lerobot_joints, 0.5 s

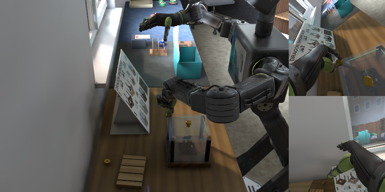R joints 95 59 -68 139 -140 67 -56, 454 -92 1278, 50 72 -47, 86 -36 35, 96, tips 15 -12 123, 21 106 124, 4 106 125, -13 107 122, -28 104 102. L joints 102 46 -114 117 103 -37 -19, 389 77 975, -1 0 -100, -15 99 0, 1, tips 2 -35 124, 28 -59 126, 7 -44 70, -10 -41 63, -22 -40 57. Torso joints 459. Camera 481 1144 1754, 1 -84 -54, -100 0 -2
{"right_j1.pos": 94.9, "right_j2.pos": 59.0, "right_j3.pos": -67.7, "right_j4.pos": 139.4, "right_j5.pos": -140.2, "right_j6.pos": 66.6, "right_j7.pos": -56.0, "right_grip.pos": 100, "right_thumb_x.pos": 14.9, "right_thumb_y.pos": -12.0, "right_thumb_z.pos": 123.1, "right_index_x.pos": 21.1, "right_index_y.pos": 105.6, "right_index_z.pos": 124.2, "right_middle_x.pos": 3.9, "right_middle_y.pos": 106.3, "right_middle_z.pos": 125.3, "right_ring_x.pos": -12.5, "right_ring_y.pos": 106.7, "right_ring_z.pos": 121.6, "right_little_x.pos": -28.1, "right_little_y.pos": 104.4, "right_little_z.pos": 102.2, "left_j1.pos": 102.5, "left_j2.pos": 46.2, "left_j3.pos": -114.4, "left_j4.pos": 117.4, "left_j5.pos": 102.8, "left_j6.pos": -37.0, "left_j7.pos": -19.1, "left_grip.pos": 2, "left_thumb_x.pos": 2.1, "left_thumb_y.pos": -34.9, "left_thumb_z.pos": 124.2, "left_index_x.pos": 28.0, "left_index_y.pos": -58.8, "left_index_z.pos": 125.7, "left_middle_x.pos": 6.9, "left_middle_y.pos": -44.0, "left_middle_z.pos": 69.5, "left_ring_x.pos": -9.6, "left_ring_y.pos": -41.1, "left_ring_z.pos": 62.8, "left_little_x.pos": -21.7, "left_little_y.pos": -40.1, "left_little_z.pos": 57.0, "t1.pos": 458.6}

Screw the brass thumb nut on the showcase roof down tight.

{"right_j1.pos": 94.9, "right_j2.pos": 59.0, "right_j3.pos": -67.7, "right_j4.pos": 139.5, "right_j5.pos": -140.2, "right_j6.pos": 66.7, "right_j7.pos": -56.0, "right_grip.pos": 100, "right_thumb_x.pos": 14.9, "right_thumb_y.pos": -12.0, "right_thumb_z.pos": 123.1, "right_index_x.pos": 21.1, "right_index_y.pos": 105.6, "right_index_z.pos": 124.3, "right_middle_x.pos": 3.9, "right_middle_y.pos": 106.3, "right_middle_z.pos": 125.3, "right_ring_x.pos": -12.6, "right_ring_y.pos": 106.7, "right_ring_z.pos": 121.6, "right_little_x.pos": -28.2, "right_little_y.pos": 104.3, "right_little_z.pos": 102.2, "left_j1.pos": 102.3, "left_j2.pos": 46.1, "left_j3.pos": -114.4, "left_j4.pos": 117.3, "left_j5.pos": 102.6, "left_j6.pos": -36.8, "left_j7.pos": -19.1, "left_grip.pos": 17, "left_thumb_x.pos": 12.1, "left_thumb_y.pos": -25.3, "left_thumb_z.pos": 124.2, "left_index_x.pos": 18.4, "left_index_y.pos": -69.6, "left_index_z.pos": 125.6, "left_middle_x.pos": 6.8, "left_middle_y.pos": -44.1, "left_middle_z.pos": 68.8, "left_ring_x.pos": -9.6, "left_ring_y.pos": -41.1, "left_ring_z.pos": 62.5, "left_little_x.pos": -21.4, "left_little_y.pos": -40.2, "left_little_z.pos": 56.6, "t1.pos": 458.6}
